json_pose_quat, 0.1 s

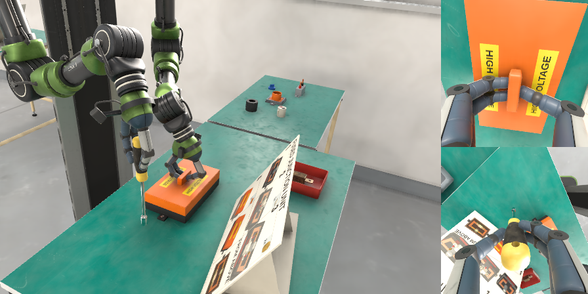R 522 -11 285, 0 0 -100, -100 -9 0, 22, tips 0 -21 145, 12 15 146, -12 20 146. L 340 176 62, -6 -4 -100, 81 58 -7, 10, tips 0 13 128, 12 -14 130, -12 -14 130. Base. Camera 1154 -187 685, -75 44 -49, 48 87 6
{"right": {"position": [0.522, -0.011, 0.285], "rotation": [0.001, -0.738, 0.674, -0.001], "gripper": 0.022, "thumb": [0.000, -0.021, 0.145], "index": [0.012, 0.015, 0.146], "middle": [-0.012, 0.020, 0.146]}, "left": {"position": [0.340, 0.176, 0.062], "rotation": [0.018, -0.457, -0.889, 0.031], "gripper": 0.010, "thumb": [0.000, 0.013, 0.128], "index": [0.012, -0.014, 0.130], "middle": [-0.012, -0.014, 0.130]}, "base": [0.000, 0.000, 0.000]}

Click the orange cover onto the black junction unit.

{"right": {"position": [0.522, -0.012, 0.286], "rotation": [0.002, -0.738, 0.674, -0.001], "gripper": 0.007, "thumb": [0.000, 0.005, 0.134], "index": [0.012, -0.006, 0.137], "middle": [-0.012, -0.004, 0.135]}, "left": {"rotation": [0.017, -0.457, -0.889, 0.030], "gripper": 0.000, "thumb": [0.000, 0.009, 0.125], "index": [0.012, -0.010, 0.128], "middle": [-0.012, -0.010, 0.128]}, "base": [0.000, 0.000, 0.001]}
